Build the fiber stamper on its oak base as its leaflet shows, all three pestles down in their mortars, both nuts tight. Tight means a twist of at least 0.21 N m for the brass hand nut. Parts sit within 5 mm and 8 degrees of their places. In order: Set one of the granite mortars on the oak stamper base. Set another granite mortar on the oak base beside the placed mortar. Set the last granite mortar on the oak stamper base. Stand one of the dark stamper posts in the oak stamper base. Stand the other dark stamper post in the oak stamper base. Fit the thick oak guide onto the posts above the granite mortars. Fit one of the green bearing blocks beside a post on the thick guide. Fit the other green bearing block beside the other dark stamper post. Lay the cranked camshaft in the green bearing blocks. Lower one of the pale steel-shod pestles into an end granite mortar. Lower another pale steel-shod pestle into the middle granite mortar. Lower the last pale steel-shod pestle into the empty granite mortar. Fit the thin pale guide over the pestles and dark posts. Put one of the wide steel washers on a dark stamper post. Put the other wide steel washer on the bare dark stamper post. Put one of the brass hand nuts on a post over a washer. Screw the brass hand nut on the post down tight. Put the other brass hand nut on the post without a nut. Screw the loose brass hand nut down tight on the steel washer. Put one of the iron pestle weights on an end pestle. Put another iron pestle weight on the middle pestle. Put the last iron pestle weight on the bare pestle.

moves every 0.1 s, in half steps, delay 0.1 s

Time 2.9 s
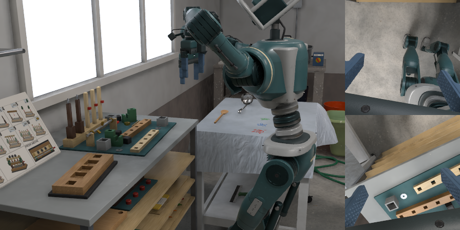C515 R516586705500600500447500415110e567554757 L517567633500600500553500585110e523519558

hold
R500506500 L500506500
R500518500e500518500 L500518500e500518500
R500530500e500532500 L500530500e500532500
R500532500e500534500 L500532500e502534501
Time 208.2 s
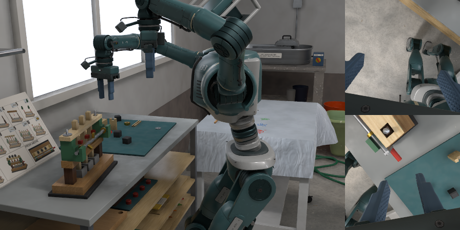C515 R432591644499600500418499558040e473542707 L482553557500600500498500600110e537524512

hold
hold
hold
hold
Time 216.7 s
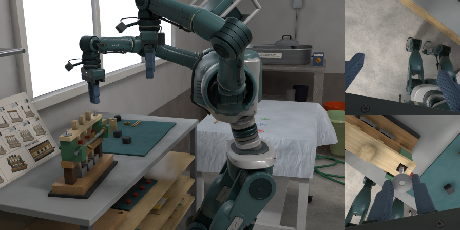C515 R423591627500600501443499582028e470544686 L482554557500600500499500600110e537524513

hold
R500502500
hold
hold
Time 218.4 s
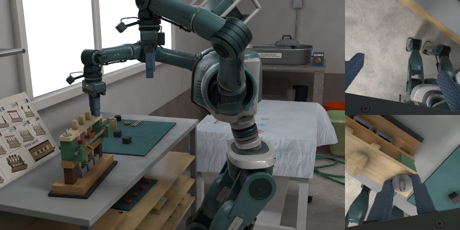C515 R423603627499600500443499582028e469549687 L482554557500600500499500600110e537524513

R500502500501500498512
hold
hold
R500498500
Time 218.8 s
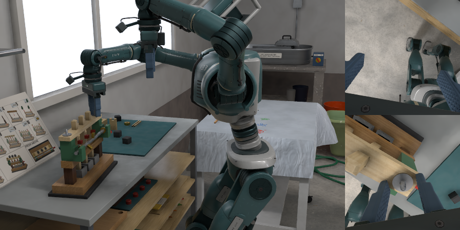C515 R423603627500600501443499582040e469549687 L482554557500600500499500600110e537524513

R500474500
R500446504500502500508
R502432524500506500500e513460517
R505440549500510500500
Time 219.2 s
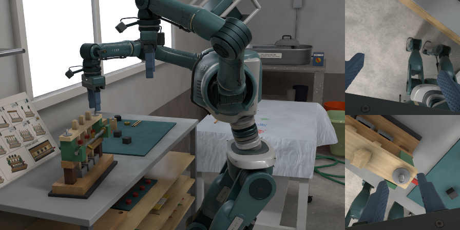C515 R423593629500600501444499583048e470544688 L482554557500600500499500600110e537524513

R508474576500514500500
R508512592498518499500
R508532601500520500500
R508534599500520500500
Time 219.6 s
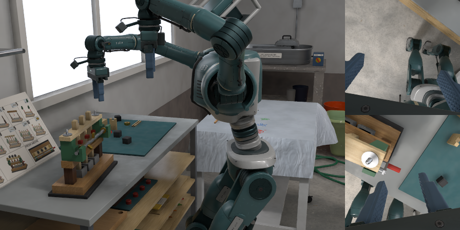C515 R425593648499600500455499589048e473543706 L482554557500600500499500600110e537524513

R509532597500520500500
R509532597501520498500
R508532599501520498500
R508532599500522500500
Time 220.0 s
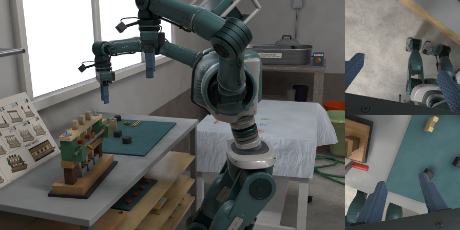C515 R427599666499600500468499595048e477545720 L482554557500600500499500600110e537524513

R508530599500522500500e538510567
R508530599501520498500
R509530597501520498500
R509532597500520500500
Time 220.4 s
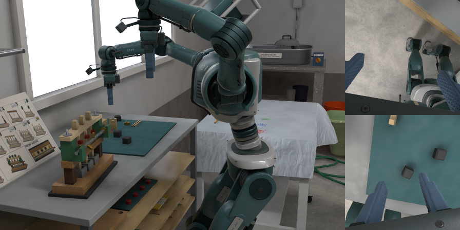C515 R429607691500600500485500599048e487549739 L482554557500600500499500600110e537524513

R508532599500520500500
R508532599500520500500
R509532597502520501500
R509532597501520498500
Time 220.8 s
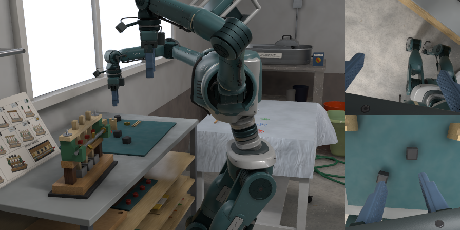C515 R430613709500600500498500600048e494553747 L482554557500600500499500600110e537524513

R508532599501520498500
R508532599500520500500e539514529
R508532599502520501500
R508530599502520501500
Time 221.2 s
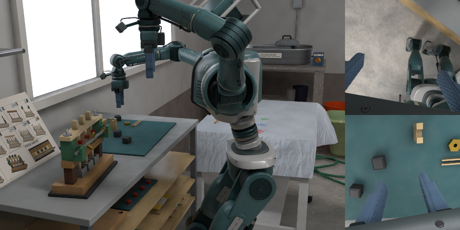C515 R433620734500600500515500599048e505559756 L482554557500600500499500600110e537524513

R510532600500522500500
R509534597500520500500
R507544589502518501500
R507554577502516501500
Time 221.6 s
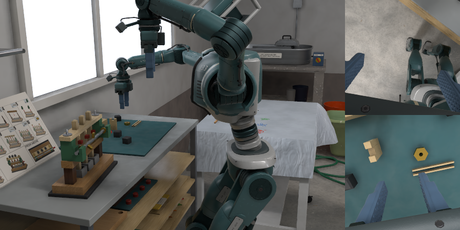C515 R435627752500600500528500596048e509562759 L482553557500600500499500600110e537524513

R504556550500510500500
R502550522500504500500
R500530504
R500510500
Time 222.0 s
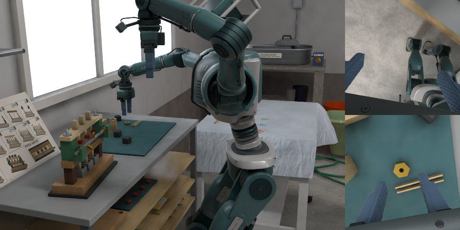C515 R435639761500600500534500594048e509566759 L482554557500600500499500600110e537524513

hold
hold
R499520497
R497542496500502500500e488504493
R497554496
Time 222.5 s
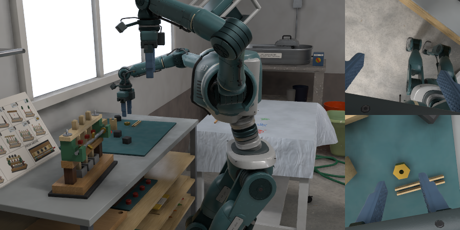C515 R435640761500600501534500594048e509567759 L482554557500600500499500600110e537524513

R498550499
R502538501
R500524500
R500512500
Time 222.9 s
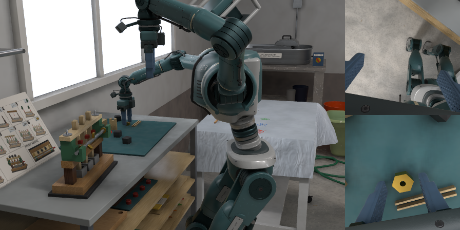C515 R435651761500600500535499594048e506569757 L482554557500600500499500600110e537524513

hold
R500500500
R500500500500500500469
hold
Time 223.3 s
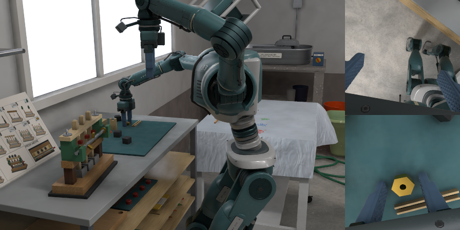C515 R435652761500600500535500594048e505570757 L482554557500600500499500600110e537524513

hold
hold
hold
hold
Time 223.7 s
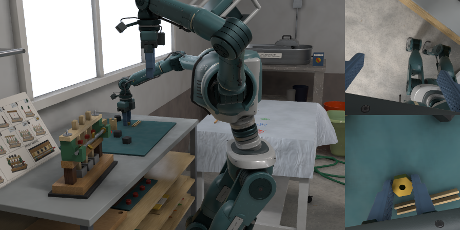C515 R435652761500600500535500594027e505570757 L482554557500600500499500600110e537524513

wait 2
R499470497500494500500
R499440493500484500500
R498428483500460500500
R499432474500438500500
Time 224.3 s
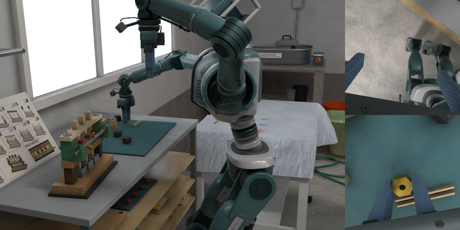C515 R435646760500600500530500595027e507568758 L482554557500600500499500600110e537524513

R499438469500428500500
R498446467500424500500
R498450467500422500500
R498450467499422497500e497480496
